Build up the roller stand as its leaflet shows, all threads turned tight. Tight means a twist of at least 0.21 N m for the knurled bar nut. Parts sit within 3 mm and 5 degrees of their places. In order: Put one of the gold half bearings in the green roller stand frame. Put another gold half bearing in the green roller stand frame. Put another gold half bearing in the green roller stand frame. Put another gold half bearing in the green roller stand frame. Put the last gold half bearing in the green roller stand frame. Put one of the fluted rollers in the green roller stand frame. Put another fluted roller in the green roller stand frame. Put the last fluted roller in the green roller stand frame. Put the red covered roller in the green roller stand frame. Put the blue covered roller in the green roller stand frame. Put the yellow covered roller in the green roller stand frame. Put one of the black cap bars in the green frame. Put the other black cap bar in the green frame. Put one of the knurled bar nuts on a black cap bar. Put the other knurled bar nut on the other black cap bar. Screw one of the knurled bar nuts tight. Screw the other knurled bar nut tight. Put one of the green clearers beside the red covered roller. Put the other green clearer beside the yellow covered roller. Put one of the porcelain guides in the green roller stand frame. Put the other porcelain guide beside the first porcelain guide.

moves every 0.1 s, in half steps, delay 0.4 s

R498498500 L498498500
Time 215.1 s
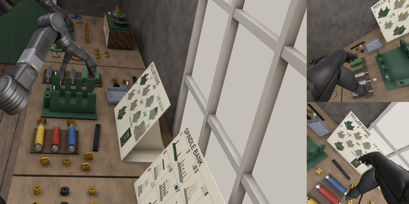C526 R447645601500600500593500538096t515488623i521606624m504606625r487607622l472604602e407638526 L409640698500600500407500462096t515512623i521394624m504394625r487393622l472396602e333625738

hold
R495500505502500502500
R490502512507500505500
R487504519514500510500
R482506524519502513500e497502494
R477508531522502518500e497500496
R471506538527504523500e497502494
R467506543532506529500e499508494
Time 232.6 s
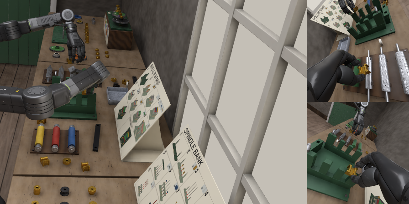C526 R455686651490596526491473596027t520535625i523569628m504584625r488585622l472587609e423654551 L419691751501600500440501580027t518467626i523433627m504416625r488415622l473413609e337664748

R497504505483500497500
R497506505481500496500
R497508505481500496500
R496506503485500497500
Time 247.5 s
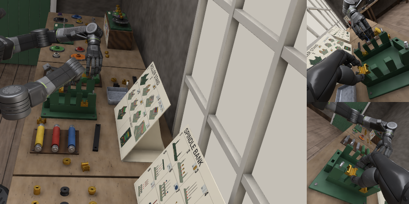C526 R431685647490596525489474596028t520533625i523567627m504584625r488584622l472587609e405653543 L447684696499596472478527594027t518467626i523433627m504416625r488415622l473413609e376669752

R498506502 L497504496
R497504505 L499506494
R497504505498500498500 L499506492
R495504505492500500500 L499504492
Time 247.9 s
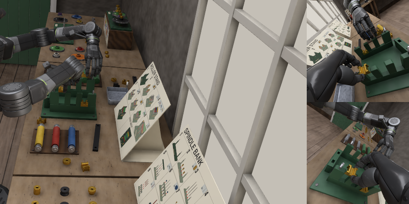C526 R430685648490597522491477597028t520533625i523567627m504584625r488584622l472587609e405651545 L447684696497597477469521593027t518467626i523433627m504416625r488415622l473413609e376669752

R495504505485500499500 L499502492502500502500
R495504505481500497500 L499502492509500502500
R497506505481498496500 L500502492515500501500
R496508503483500495500e500472531 L499504492517500503500
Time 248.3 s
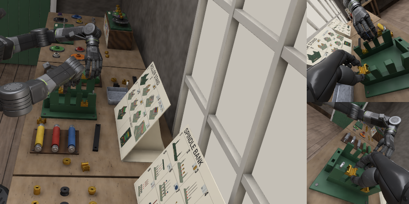C526 R430687648490597520491479597028t520533625i523567627m504584625r488584622l472587609e406651546 L447686694497597477469521593027t518467626i523433627m504416625r488415622l473413609e375669753

R496506503487500496500 L499506492519500503500
R498500500494500499500 L499508492519500503500
R498498498 L499506494515500501500
L499502496
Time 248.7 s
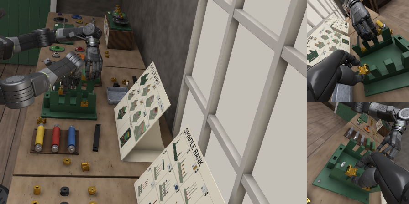C526 R430688649492599507490492599028t520533625i523567627m504584625r488584622l472587609e406646551 L447687694496599484469513594027t518467626i523433627m504416625r488415622l473413609e377669752

hold
L498496498500500500500
L498496498
R498504498 L498502498
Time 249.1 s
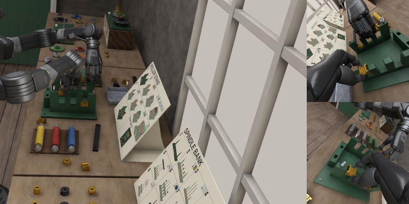C526 R430689649493600503490497599028t520533625i523567627m504584625r488584622l472587609e406644554 L447689693494600496469502595027t518467626i523433627m504416625r488415622l473413609e380668750

R498520498 L498520498
R496536499 L498536498
R498544498 L498542498e489504506
R498542498 L498538498e489502506
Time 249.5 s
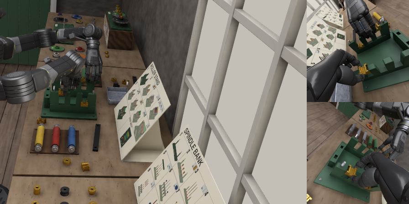C526 R430689649493600503490497599028t520533625i523567627m504584625r488584622l472587609e406644554 L447689693494600496469502595027t518467626i523433627m504416625r488415622l473413609e380668750

R498534498 L498532498e493510503
R498522498 L498524498e498510500
R498510498
hold
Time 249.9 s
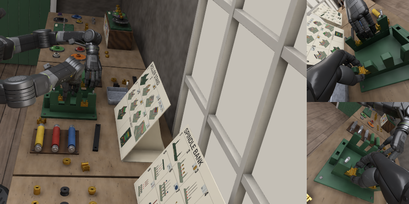C526 R430697649493600503490497599028t520533625i523567627m504584625r488584622l472587609e407647553 L447697693493600496469502595027t518467625i523433627m504416625r488415622l473413609e379669751

L498500498
hold
R498500500t501502500i499491498 Lt503498499i499511497
Rt500501500i500498500 Lt501500500i500502500
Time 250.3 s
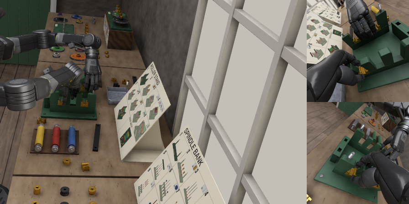C526 R430701649493600503490496599028t520533625i523567627m504584625r488584622l472587609e407650553 L447701693494600496469502595027t518467625i523433627m504416625r488415622l473413609e378670751

Rt500499500i500501500m500501500r500501500l500501500 Lt499500500i500499500m500499500r500499500l500499500
Ri500502500m500502500r500502500 Lt499500500i500498500m500498500r500498500
Rt500499499i500502499m500503500r500503500l500502500 Lt500501500i500498500m500497500r500497500l500498500
Rt500498500i500503500m500503500r500503500l501500500 Lt500502500i500497500m500497500r500497500l500497499
Rt499490499i500508499m500507500r500507500l501504499 Lt499509499i499492499m500493500r500493500l500494498
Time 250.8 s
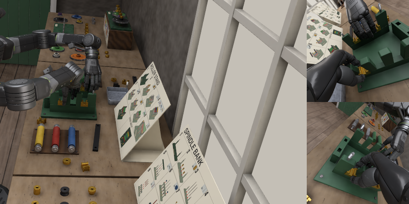C526 R430702649493600503490496599030t520531626i523568627m504584625r488584622l472587609e407650553 L447701693494600496469502595030t518469626i523433628m504416625r488415622l473413609e378670751

Rt497483499i499512499m500511500r500511500l500509497 Lt498516499i499487498m500489500r500489500l500492497
Rt497486499i499509499m500507500r500507500l500507497 Li499491498m500492500r500492500
Rt497493499i499504499m500502500r500502500l500503499 Li499496499m500498500r500498500l500497499
R498494498i499500500m500497500r500497500l499500500 L498492498i499500500m500502500r500502500
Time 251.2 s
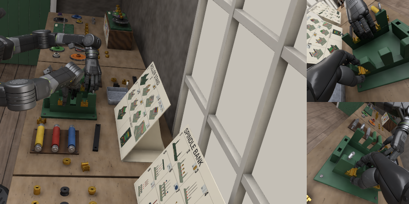C526 R430702649493600503490497599035t520529626i523571627m504587625r488588622l472589609e407650553 L447702694493600496469502595035t518471626i523430627m504412625r487412622l473411609e378670751

R498486498i499499500m500496500r500496500l500499500 L498480498t499500500i500501500m500504500r500504500l500502501
R498478498t499500500m500496500r500496500l500498501 L498464498i500501500m500504500r500504500l500503501
R497472496m500496500r500496500l500498501 L498450498m500504500r500505500l500504502
R497470496m500496500r500496500l499499500 L498440498500498500500m500504500r500504500l500504501
